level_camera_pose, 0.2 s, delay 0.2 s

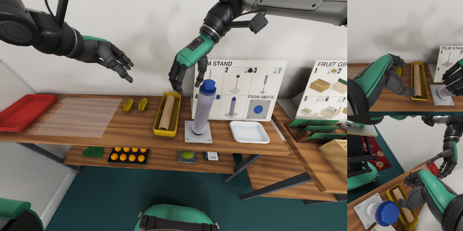R 48 219 321, 1 100 1, -91 1 -42, 50, tips 13 16 124, 21 81 126, 4 81 125, -13 82 122, -27 84 109. L -144 175 349, 56 82 13, 24 -1 -97, 80, tips 15 1 125, 21 -94 125, 4 -94 125, -12 -95 122, -27 -93 108. Base. Head 6 39. Camera 502, -1 74 67, 100 2 0
R512555330501600501409501458050t500500500i500500500m500500500r500500500l500500500 L464544337556582513524499403080t500500500i500500500m500500500r500500500l500500500 B500500500 E500500

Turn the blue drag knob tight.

R524554336500600501418501443054t502496500l500501500 L464543337556582513524499403080l499497499
